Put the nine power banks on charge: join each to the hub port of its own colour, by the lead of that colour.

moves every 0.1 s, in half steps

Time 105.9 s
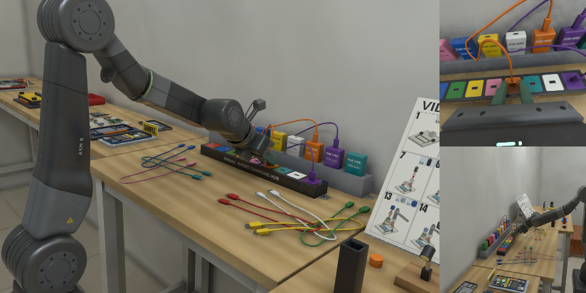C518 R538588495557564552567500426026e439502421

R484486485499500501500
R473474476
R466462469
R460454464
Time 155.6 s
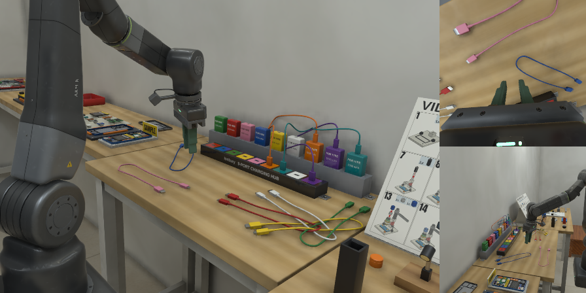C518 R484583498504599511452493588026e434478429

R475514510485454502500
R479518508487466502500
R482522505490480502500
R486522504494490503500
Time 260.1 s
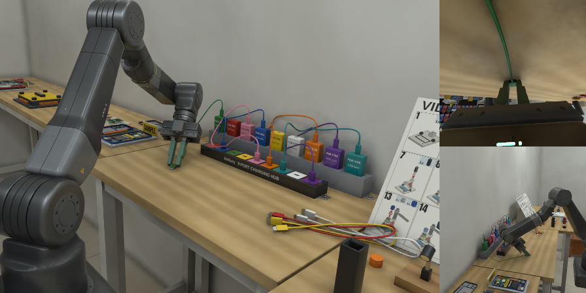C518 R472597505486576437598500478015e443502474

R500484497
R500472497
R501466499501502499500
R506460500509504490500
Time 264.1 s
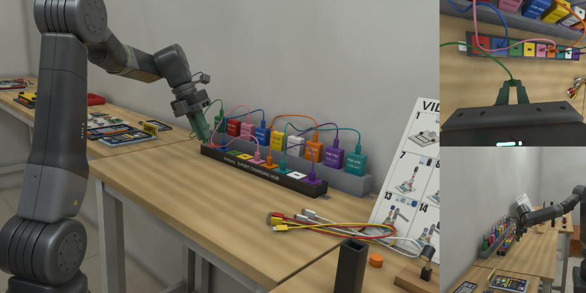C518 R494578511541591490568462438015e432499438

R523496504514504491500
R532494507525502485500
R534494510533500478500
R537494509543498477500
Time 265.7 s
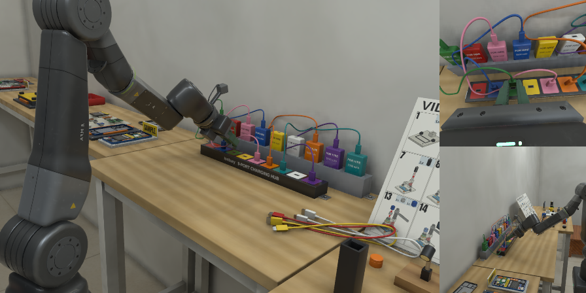C518 R515583520556564552567500426015e436497428

hold
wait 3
R499498501
hold
hold
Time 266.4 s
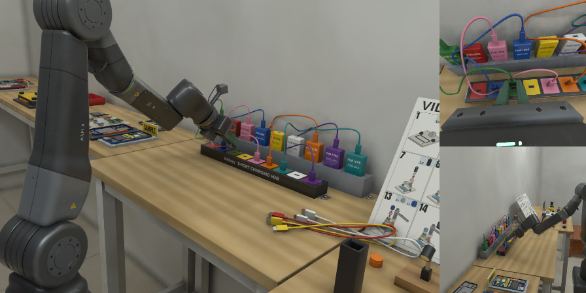C518 R515583521557564552567500426015e436497428

hold
R499506499
R497512500
R497512500
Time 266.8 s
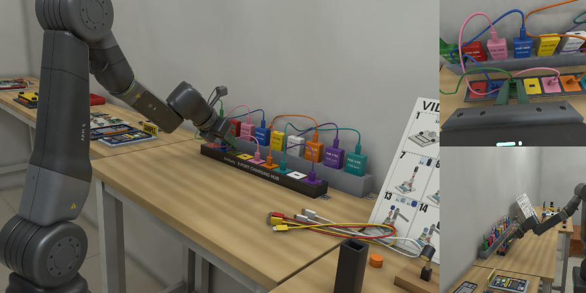C518 R515585521557564552567500426015e437498429

R499510499
R500510497
R500512497
R500516497
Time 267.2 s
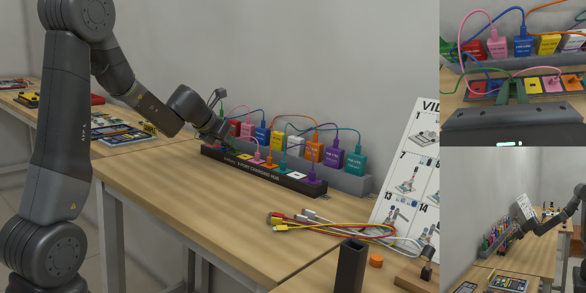C518 R515585521557563553568501426015e438498429

R500522497
R501526499
R501530499
R501536499
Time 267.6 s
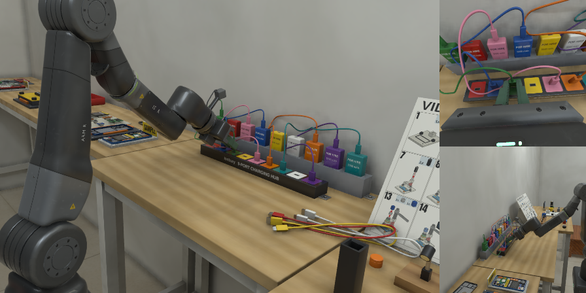C518 R515585521558562553567501426015e438498429

R500540500
R500544500
R500546500
R501548499
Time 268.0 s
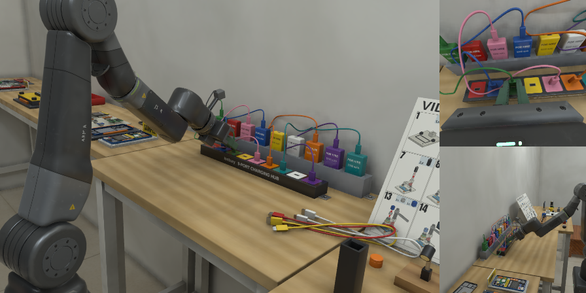C518 R515586521559561554567501426015e439498429

R501544499
R503532500
R501522501
R500520500
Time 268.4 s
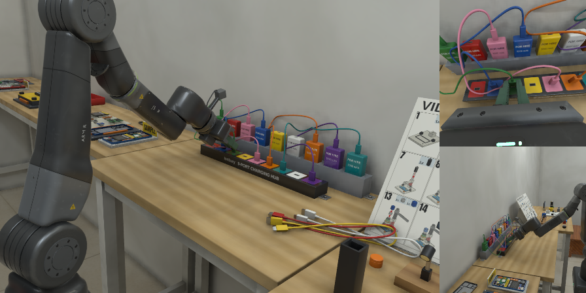C518 R515586521557562553567501426015e438498429

hold
hold
R500506500
R500494500
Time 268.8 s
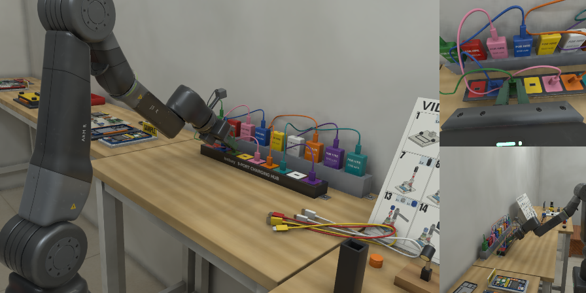C518 R515586521557564552567500426015e438498429

R500492497
hold
R501500496
R501504499
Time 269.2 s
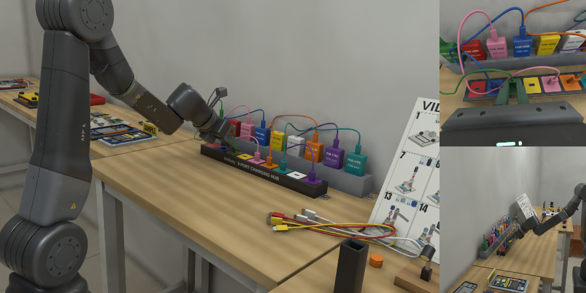C518 R515585520556564552567500426015e437498429

R500508500
R499510499
R500510497
R499514499
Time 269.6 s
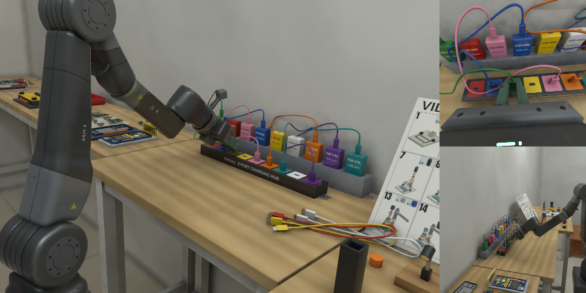C518 R515586520557564552567500426015e438498430

R499518499
R499522499
R499524499
R499528499
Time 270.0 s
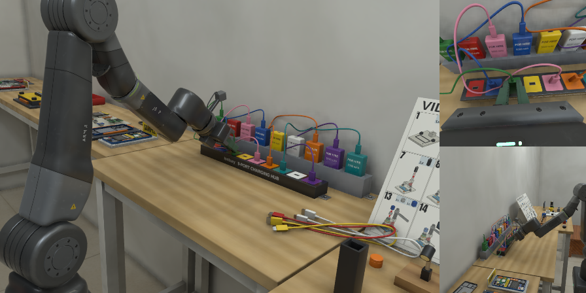C518 R515587520558563553567500426015e439498430

R499530499
R499530499
hold
R500528500
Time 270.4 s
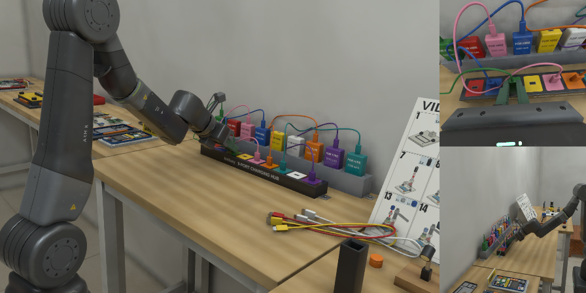C518 R515588520558562553567500426015e440498430

R501516499
R501504499
R500502500
hold
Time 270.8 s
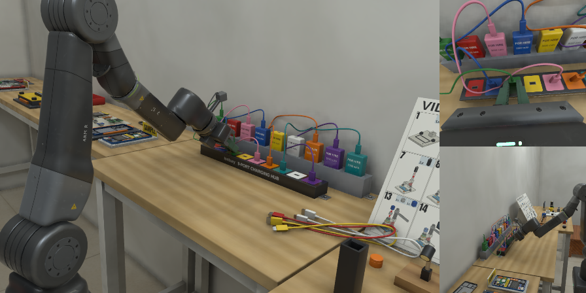C518 R515588520557564552567500426015e438498430

hold
R499502499499500501511
hold
hold
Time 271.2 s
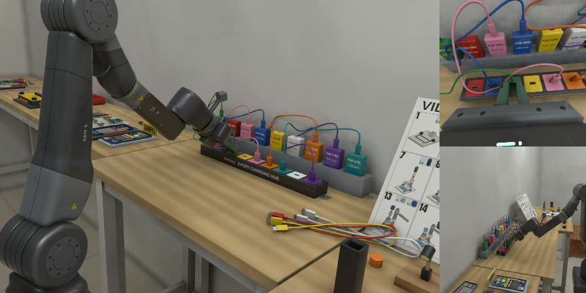C518 R515588520556564552567500426015e438498430

hold
hold
hold
R499498499
R495492493
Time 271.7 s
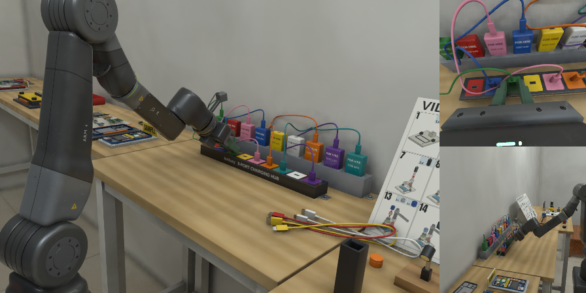C518 R515588520556565551567500426026e438498430

R488486486
R476474479
R469464472
R461456465
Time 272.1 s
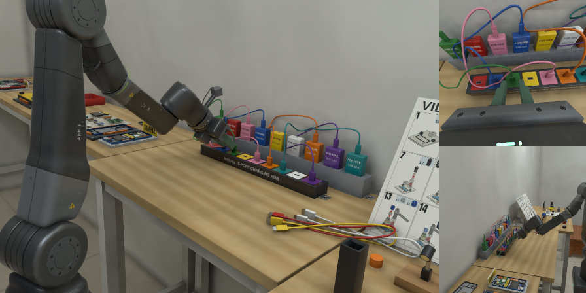C518 R511583516556565552567500426026e433496424

R461452457500504500500
R485458433500516503500
R515468411496528507500
R543482396492542515500
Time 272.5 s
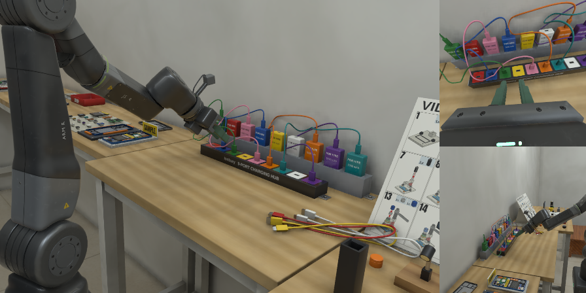C518 R508574502560566545559501419026e425494410

R558492388490552520500
R565500389490554526500
R564504393490554529500
R563508398492552533500
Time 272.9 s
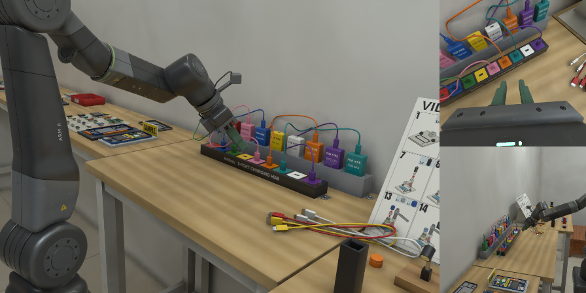C518 R520574479558580517525503403026e426494409

R560508401495552536500
R560510401496550537500
R560510403501548538500
R560512406504546541500
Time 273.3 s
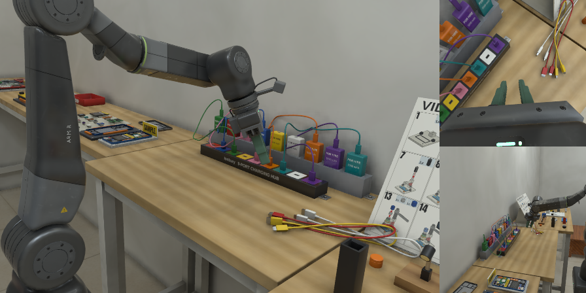C518 R533576458536593499488503401026e435495415

R562514408506544544500
R562516408512540543500
R559518411515536543500
R553522421518530540500
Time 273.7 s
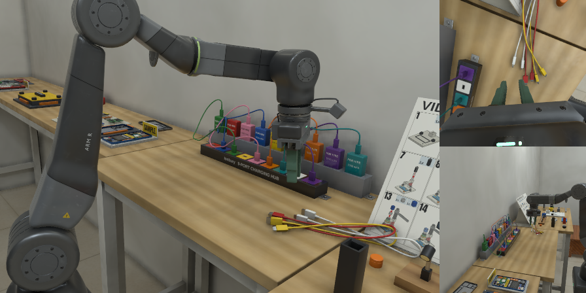C518 R546579439504600501458502409026e455500419

R543528434517522535500
R527530455508514524500
R516528474502508513500
R505518488
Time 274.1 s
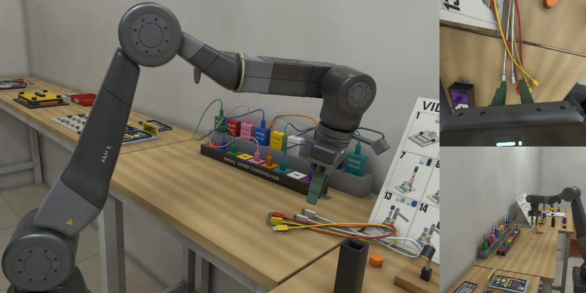C518 R553586428485598509447500415026e471506417

R500510497
R497504500
R497502500
R497500500
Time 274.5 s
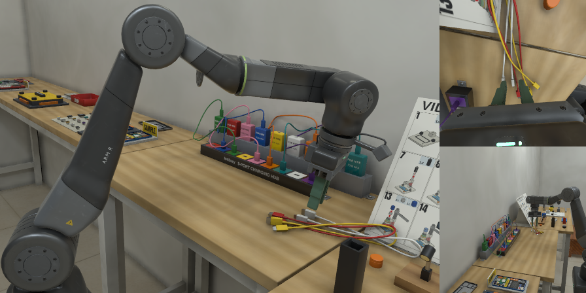C518 R553587428485598509447500415026e472507417

hold
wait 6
R496500502500500500489
hold
R497498500
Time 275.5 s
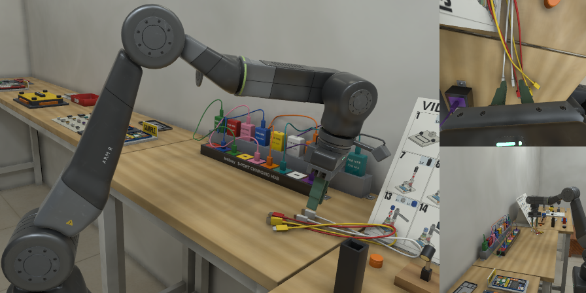C518 R553588428485598509447500415026e472507417

hold
hold
hold
R494502500
R488510505
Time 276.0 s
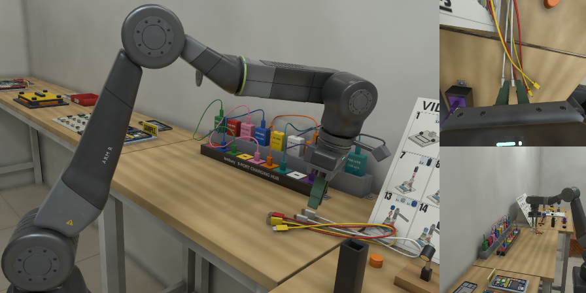C518 R553588428485598509447500415015e472507417

R485516508
R483522509
R483526509500502500500
R486524506
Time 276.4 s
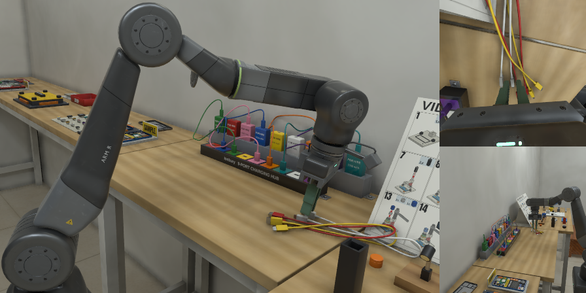C518 R550593430485598509447500415015e471506418

R492518503
R496514502
R497512500
hold
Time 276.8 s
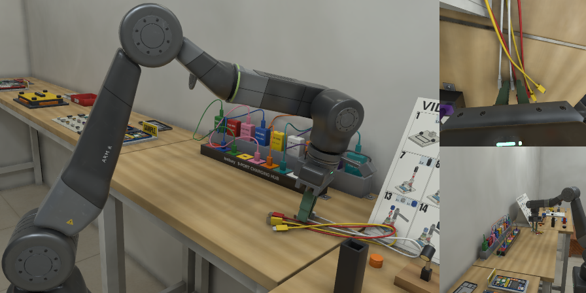C518 R549597430485598509446500416015e471506418

R499502499
hold
hold
hold
R497498500500500500485
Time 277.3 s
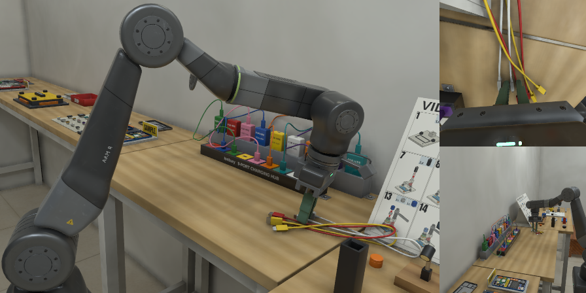C518 R549597430485598509446500416015e471506418

hold
hold
hold
hold
hold
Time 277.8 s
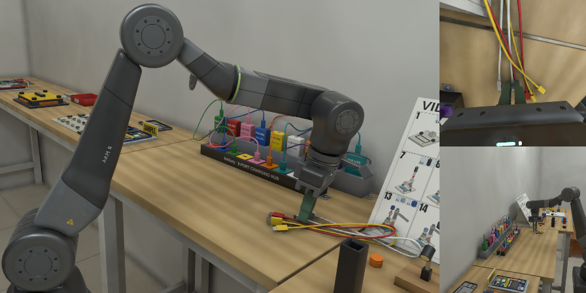C518 R549597430485598509446500416007e471506418

R490482505
R481468512
R460466523
R444478533
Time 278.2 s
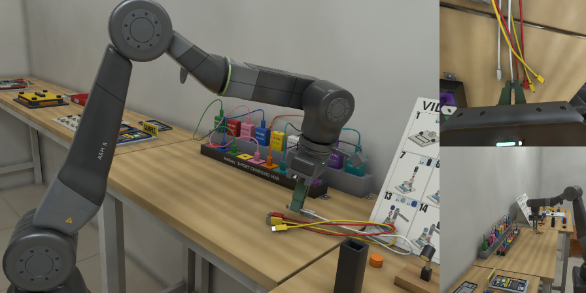C518 R543592434485598509446500416007e466504418

R434486537
R431494540
R431498540
R431498540
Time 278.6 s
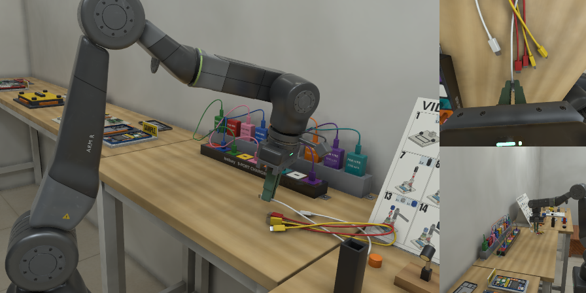C518 R529591443485598509446500416007e455500418

R431492540
R434482540
R437470537
R439462534
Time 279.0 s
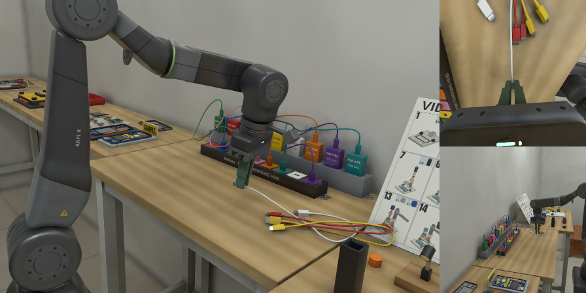C518 R515586451485598509446500416007e443497417

R444454533
R446450532
R448450531
R448450531
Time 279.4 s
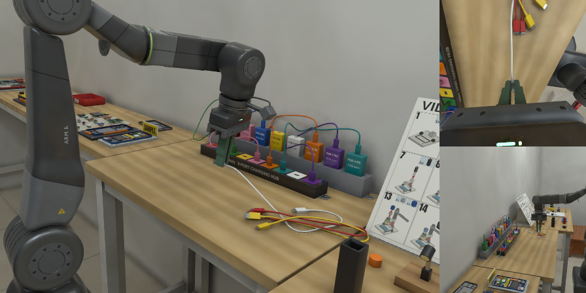C518 R504576458485598509446500416007e433495413

R446450532
R445452534
R444460535
R442466534
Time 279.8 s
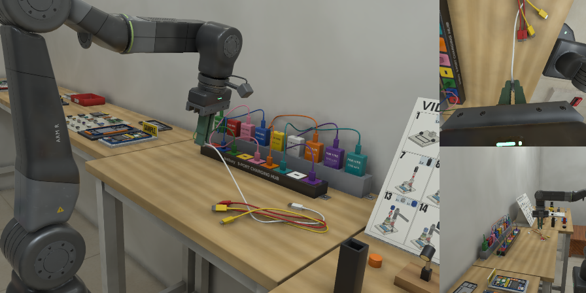C518 R492567466485598509446500416007e426494408

R449478530
R460488523
R477496514
hold
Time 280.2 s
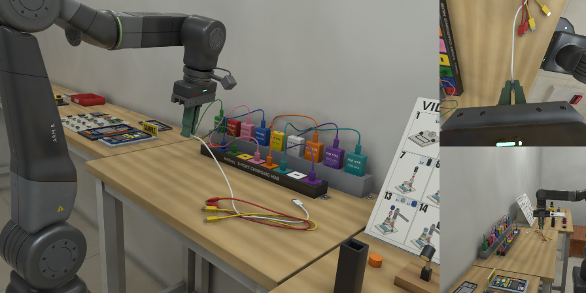C518 R484564470485598509446500416007e423494405

hold
hold
hold
hold
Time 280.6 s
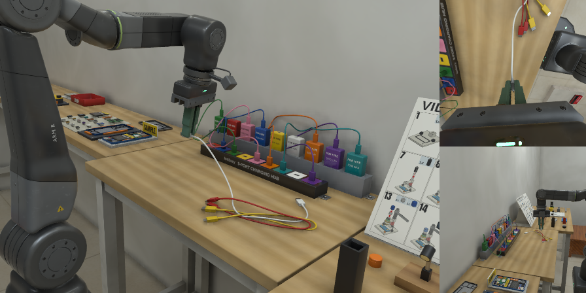C518 R484564470485598509446500416007e423494405

R503500500
hold
hold
hold
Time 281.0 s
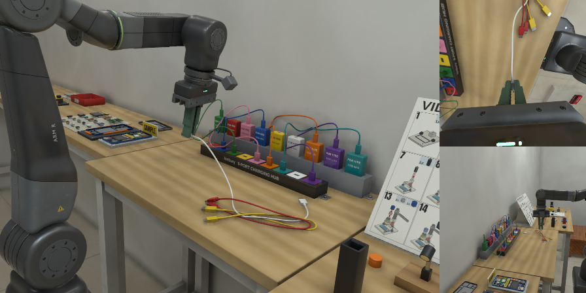C518 R485564470485598509446500416007e423494406

hold
hold
hold
hold
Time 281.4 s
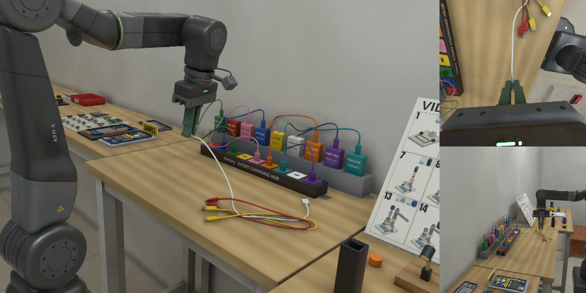C518 R485564470485598509446500416007e423494406

hold
hold
hold
hold
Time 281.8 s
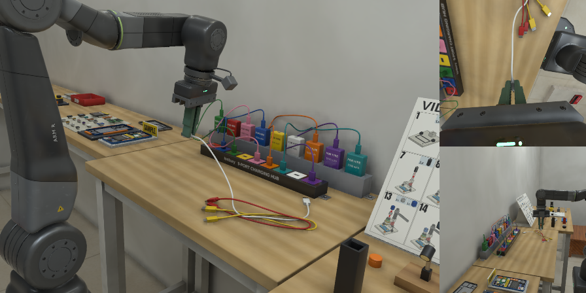C518 R485564470485598509446500416007e423494406

R508512515
R516524533
R520536553503500497500
R517540564507500495500
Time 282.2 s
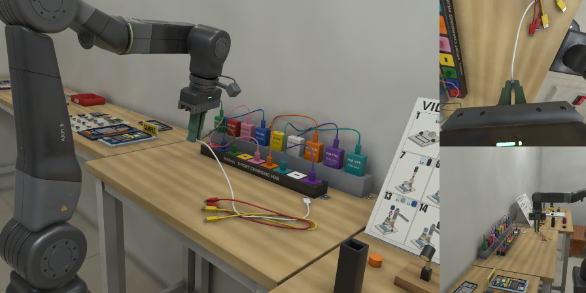C518 R488570478486598510446501416007e427494411

R509542573508502494500
R500540575511502491500
R487538577515502489500
R476534575519504488500
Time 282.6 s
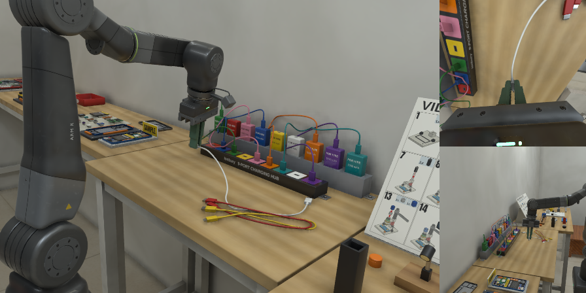C518 R487579495492598519446512417007e431495418

R463530571521504486500
R454526566525504485500
R447524562526504483500
R439520556526504483500
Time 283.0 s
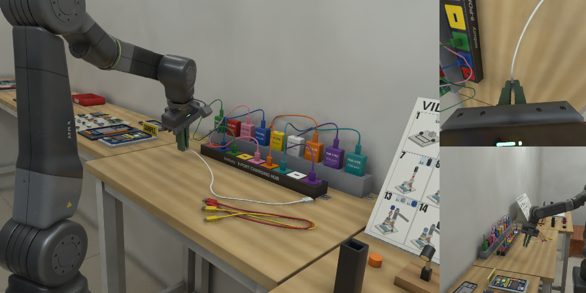C518 R477585509505593535446532422007e428495417

R435518549527504482500
R431516543527504482500
R431514535526504483500
R431516526523504483500
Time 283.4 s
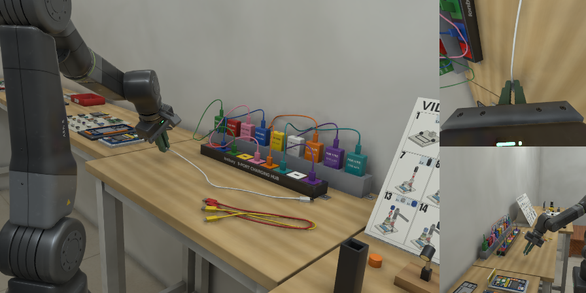C518 R463589518518584551449553432007e424494413

R436518517521502486500
R444522511515500492500
R463528505508500497500
R482530500
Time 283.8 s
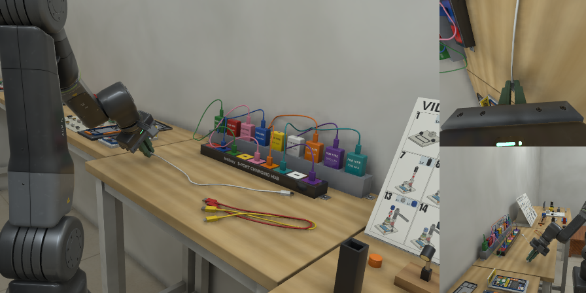C518 R452594520523578558452562438007e423494414

R494520497
hold
R501500499
hold
R501500499500500500524
hold
